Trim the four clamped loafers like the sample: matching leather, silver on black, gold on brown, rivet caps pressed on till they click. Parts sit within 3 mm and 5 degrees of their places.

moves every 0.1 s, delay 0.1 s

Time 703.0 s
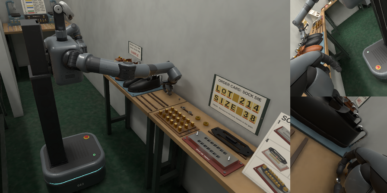C528 R543677599512599507474496596009t517529608i525564609m506544574r487540566e476608525 L365650710501600500437501577045t517496624i527412625m506456575r487460566e290629676

Ri500495500
Rt500501500i500495500
Rt500502500i500494500
Rt500503500i500494500
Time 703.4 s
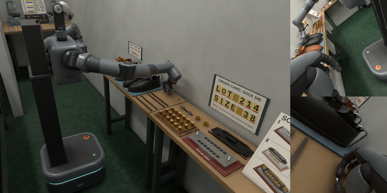C528 R543677599512599507474496596002t517532608i525557609m506544574r487540566e476608525 L365650710501600500437501577045t517496624i527412625m506456575r487460566e290629676

Rt500501499i500499499
Rt501503498i500498497m500500498r500500498
Ri500498497m500500497r500500497
Rt501505498i500495498m500500497
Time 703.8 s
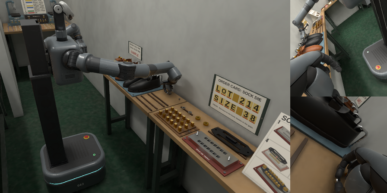C528 R543677599512599507474496596001t517532607i525555609m506544573r487540565e476608525 L365650710501600500437501577045t517496624i527412625m506456575r487460566e290629676

R500500500m500500497r500500497
Rm500500497r500500497
Rm500500497
Rm500500497r500500497
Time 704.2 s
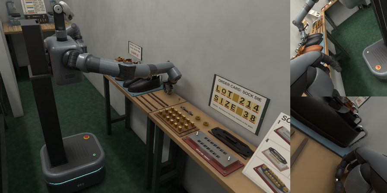C528 R543677599512599507474496596000t517533607i525555609m506544569r487541562e476608525 L365650710501600500437501577045t517496624i527412625m506456575r487460566e290629676

R500493500
R499485500m500500497r500501498
R491479501500503500500
R481477502500505500500t501503499i500496498r500501499
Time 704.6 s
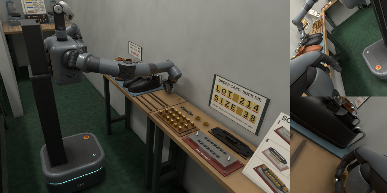C528 R543674599512599507474496596000t517533607i525555610m506544567r487541559e476606524 L365650710501600500437501577045t517496624i527412625m506456575r487460566e290629676

R472473503500509500500i500497498m500500501r500501500
R466470504500512501500e483470469
R462469505501514501500i500496497
R462467507501515500500t501505499i500495497m500500499
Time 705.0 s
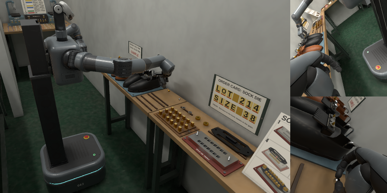C528 R530661600513599505489497599000t517533607i525555609m506544566r487542559e468593509 L365650710501600500437501577045t517496624i527412625m506456575r487460566e290630676

R465464511500516500500
R469462515500516501500r500500499
R475461520500516501500
R480463523500516501500
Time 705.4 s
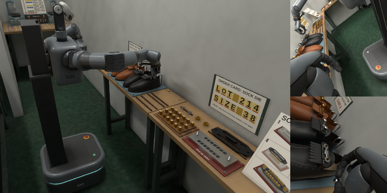C528 R517647604515599502510496599000t517533608i525555609m506544565r487542559e463586503 L365650710501600500437501577045t517496624i527412625m506456575r487460566e290630676

R484471527501515501500
R488484528501514501500
R493504520500511500500
R497520509500508500500
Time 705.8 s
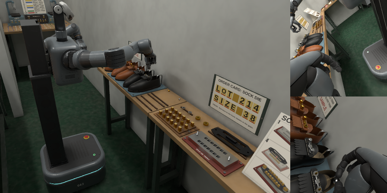C528 R509635616514599499534496594000t517533608i525555609m506544565r487542558e466584508 L365650710501600500437501577045t517496624i527412625m506456575r487460566e290630676

R499523502500506500500e504505503
R500517500500504500500t500503498i500496498r500500501
R499509500i500497498m500500502
R499504500r500499502
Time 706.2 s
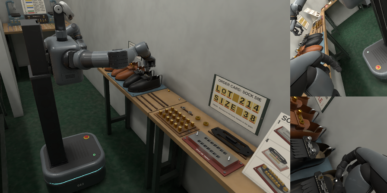C528 R509644617514599498541496591000t517533608i525555609m506544565r487542558e467586509 L365650710501600500437501577045t517496624i527412625m506456575r487460566e290629676

Rt501503499m500500502r500499502
Rm500500502
R500500500
R497501502
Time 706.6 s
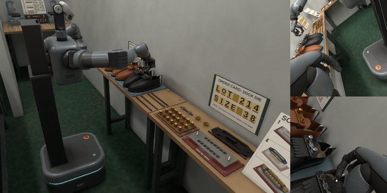C528 R508644617514599498541496591000t517533608i525555609m506544568r487541560e467586509 L365650710501600500437501577045t517496624i527412625m506456575r487460566e290629676

R493503505
R490505506
R490505506
R493505504
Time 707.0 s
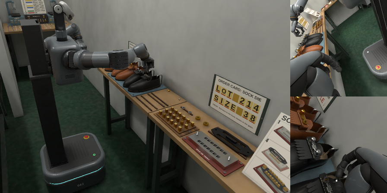C528 R505646619514599498541496591000t517533608i525555609m506544569r487541560e468587510 L365650710501600500437501577045t517496624i527412625m506456575r487460566e290629676

R495504503
hold
R499501500
hold
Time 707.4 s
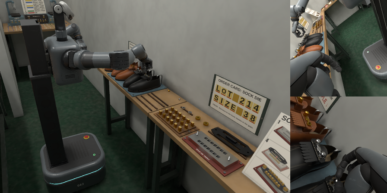C528 R504647620514599498541496591000t517533608i525555609m506544569r487541560e468587510 L365650710501600500437501577045t517496624i527412625m506456575r487460566e290629676

R500500500
hold
R500502500
R500503500
R500504500
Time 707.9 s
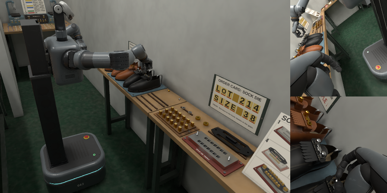C528 R504648620514599498541496591000t517533608i525555609m506544569r487541560e468588510 L365650710501600500437501577045t517496624i527412625m506456575r487460566e290629676

R500504500
R500504500
R500503500
R500503500
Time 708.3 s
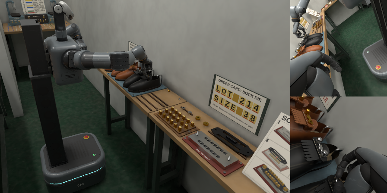C528 R504649620514599498541496591000t517533608i525555609m506544569r487541560e469588510 L365650710501600500437501577045t517496624i527412625m506456575r487460566e290629676

R500504500
hold
R500500500i500496498
Rm500500499
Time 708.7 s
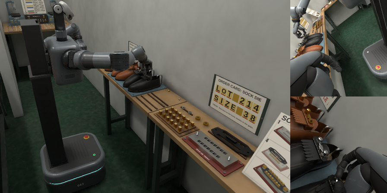C528 R504649620514599498541496591000t517533607i525555609m506544569r487541560e469589511 L365650710501600500437501577045t517496624i527412625m506456575r487460566e290629676

hold
hold
hold
hold
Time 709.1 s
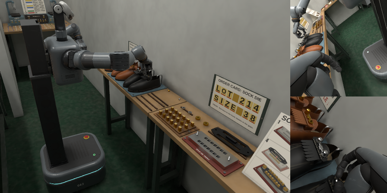C528 R504649620514599498541496591000t517533608i525555609m506544568r487541560e469589511 L365650710501600500437501577045t517496624i527412625m506456575r487460566e290629676

Rt501504499i500495498
Rt501507498i500493497m500500498r500501498
R500502500t501509497i499492496
Rt501510496i499491494m500500497r500501498
